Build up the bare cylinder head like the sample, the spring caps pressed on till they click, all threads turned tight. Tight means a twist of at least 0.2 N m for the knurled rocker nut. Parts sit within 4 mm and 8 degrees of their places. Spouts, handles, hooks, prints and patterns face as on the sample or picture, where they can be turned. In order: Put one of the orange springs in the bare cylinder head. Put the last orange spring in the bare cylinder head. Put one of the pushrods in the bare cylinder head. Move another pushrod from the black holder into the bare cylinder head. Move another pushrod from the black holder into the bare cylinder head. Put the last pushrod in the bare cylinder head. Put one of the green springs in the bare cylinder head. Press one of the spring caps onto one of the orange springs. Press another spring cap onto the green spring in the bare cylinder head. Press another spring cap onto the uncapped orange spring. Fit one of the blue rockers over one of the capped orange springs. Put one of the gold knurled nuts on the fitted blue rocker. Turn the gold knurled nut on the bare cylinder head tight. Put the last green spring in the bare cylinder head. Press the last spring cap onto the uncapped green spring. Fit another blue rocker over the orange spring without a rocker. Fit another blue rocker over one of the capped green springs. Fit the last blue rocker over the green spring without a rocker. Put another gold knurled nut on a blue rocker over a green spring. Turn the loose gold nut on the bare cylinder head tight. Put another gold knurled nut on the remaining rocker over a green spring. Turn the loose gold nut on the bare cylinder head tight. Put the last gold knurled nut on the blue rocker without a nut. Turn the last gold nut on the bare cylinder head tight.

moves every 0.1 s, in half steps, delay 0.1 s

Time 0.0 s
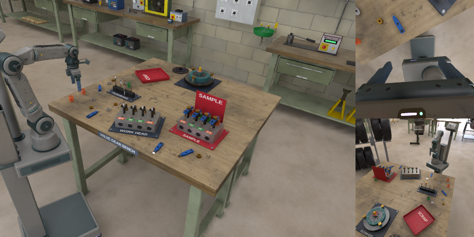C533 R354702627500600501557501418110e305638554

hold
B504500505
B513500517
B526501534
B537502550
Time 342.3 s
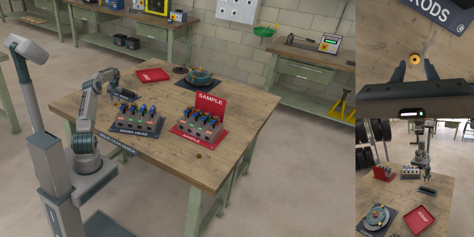C533 R397766699500600500600500498043e383696613

R500536498
R502530498
R502518500
R502508500
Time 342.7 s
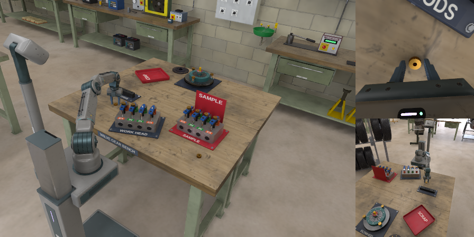C533 R397773699500600500600500498043e381698614

hold
hold
hold
R500500498500500500474
hold
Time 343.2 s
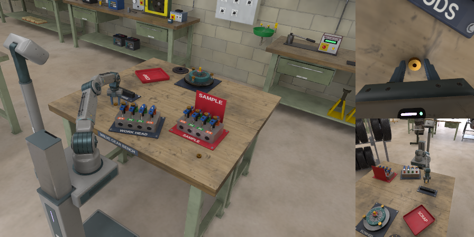C533 R397773699500600500600500498043e381699614

hold
hold
R500488500
R502470500
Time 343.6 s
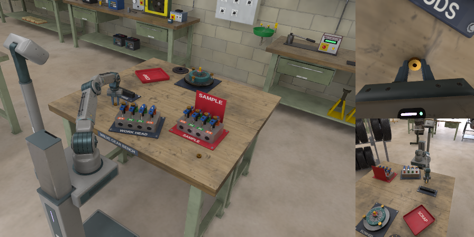C533 R397773699500600500600500498028e381698614

R510448490
R524430475500502500500
R537422458
R549424446500504500500
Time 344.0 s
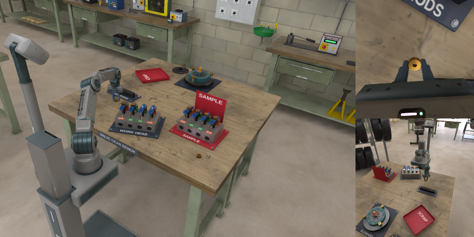C533 R400761695500600500600500497028e381692611

R558430438
R563438433500504500500e506430454
R564444429
R564446429498504498500
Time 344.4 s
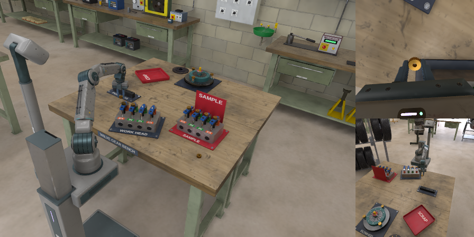C533 R413747682500600501600500494028e383674602

R568450426498504498500
R569454426498504500500
R569456426500504500500
R569460426500504500500
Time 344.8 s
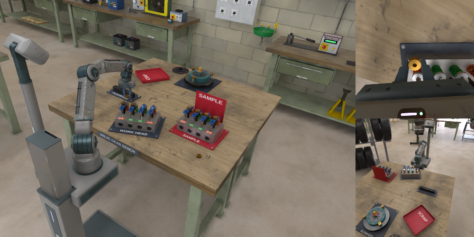C533 R428736666500600500600500492028e387662591

R571464424500506500500e519464458
R571466424
R569472424498504500500
R571480424498504500500
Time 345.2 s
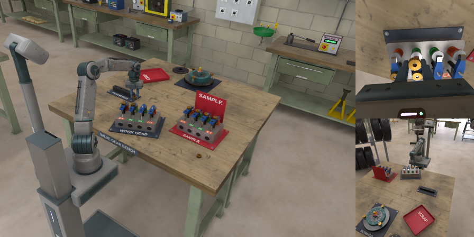C533 R443728649500600501599500489028e392653581

R565490433500504500500
R549504446
R530516466
R514522485498502498500
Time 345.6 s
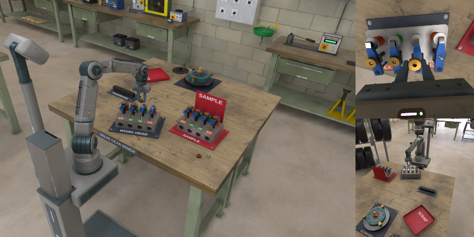C533 R456728636500600500599500486028e397649574

R504518497
R500508500500500500500
hold
hold
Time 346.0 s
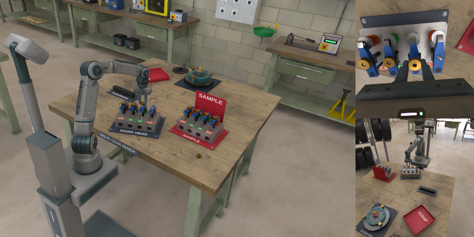C533 R457731635500600500599500485028e398649574

hold
R498506500
R500514498
R500520498
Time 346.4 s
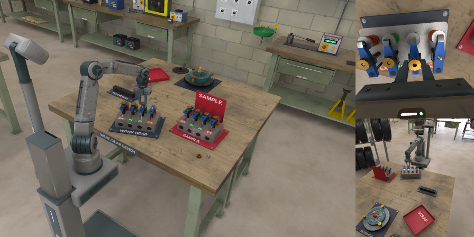C533 R457732635500600500599500485028e398649574

R500520500
R500512500
hold
hold
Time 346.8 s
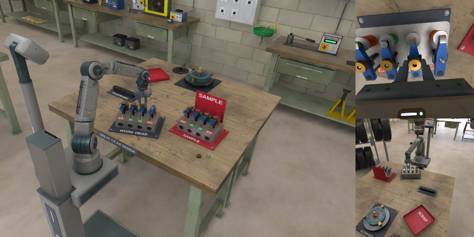C533 R457735635500600500599500485028e398650575

R500502498500526500507e489506508
R500502498500554500500
R500502498500576498500
R500502498500592498500
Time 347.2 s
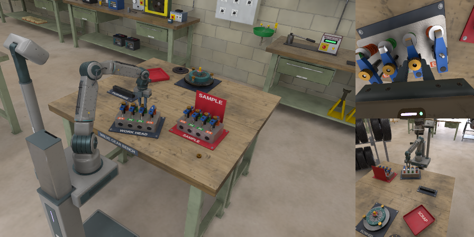C533 R457735635500600500592500460029e396651576

R500502500500600498500e476514523
R500502500500600498500
R500502500500600498500
R500502500500600500500e475520527
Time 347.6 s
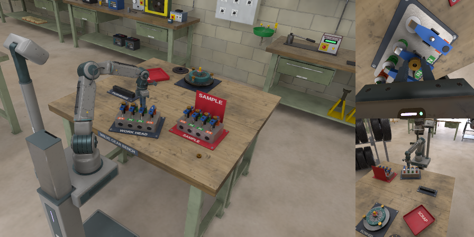C533 R457735635500600500541500409029e392653580

R500502500500600500500
R500502500498596498500
R500502500498574498500
R500502500500548500500
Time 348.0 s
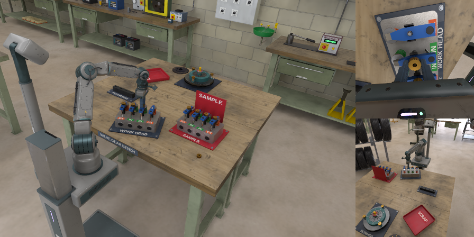C533 R457735635500600500471500404029e387657586

R500502500500536500500
R500502500500534500500
R500502500500532500500
R500502500500536500500e486516515
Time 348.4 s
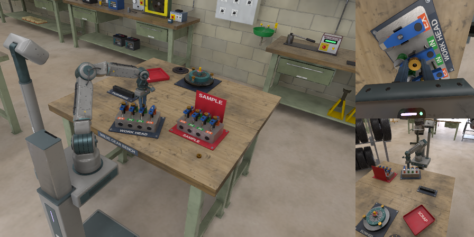C533 R457735635500600500446500416029e385659588

R500502500500562500500
R500502500500586498500
R500502500500598498500
R500500500500600498500
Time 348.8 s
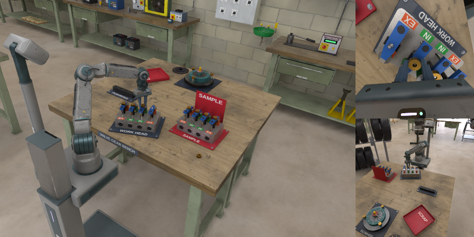C533 R457735635500600500412500453029e382663591

R502500500500600498500e482538532
R502500500500596498500
R502500500500582498500
R502500500500564498500
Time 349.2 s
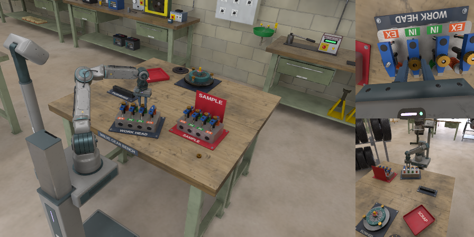C533 R457735635500600500403500524029e378670597

R502500500500538498500
hold
hold
hold
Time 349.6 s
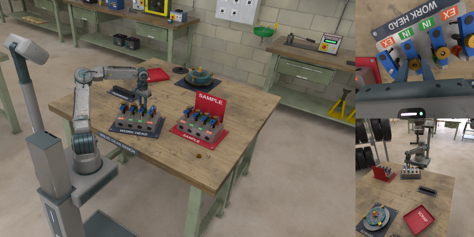C533 R457735635500600501411499546029e377673599

hold
R500500500500474500511
R500498500500446500500e504486491
R502498498500422500500
R500498500500404500500
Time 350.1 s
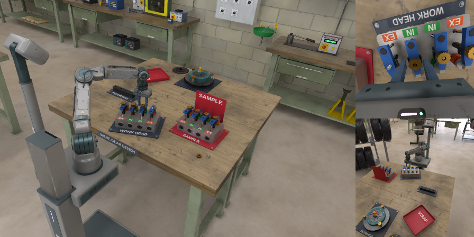C533 R457735635500600500402500520040e377671598

R500498498500396500500
R500498498500396500500e517468472
R500498500500396500500
R500498502500396500500
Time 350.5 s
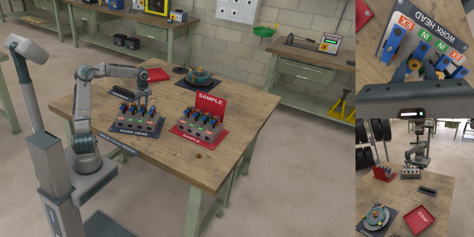C533 R457735635500600500416500446040e381664592

R500498500500396502500
R500498498500396502500e522478476
R500500500500396500500
R500500500500396500500
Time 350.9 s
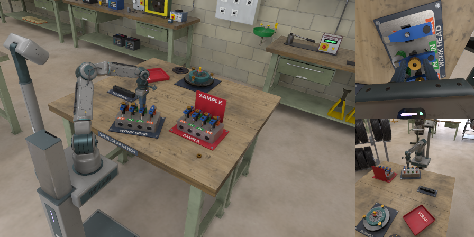C533 R457734635500600500479500402040e386658586

R500498500500396500500
R502498498500396502500
R500500500500396502500e523486481
R500500500500398500500
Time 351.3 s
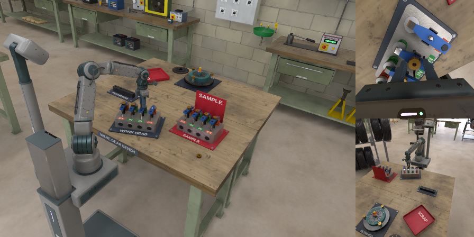C533 R457734635500600500555500416040e392653580

R500500500500396500500
R500498500500396500500
R502500500500396500500
R500500500500396502500e518494488
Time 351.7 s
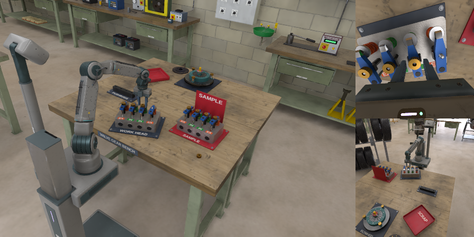C533 R457734635500600500598500480040e397650576

R500500500498396502500
R500500500500396500500
R500500500500396500500
R500500498500396502500
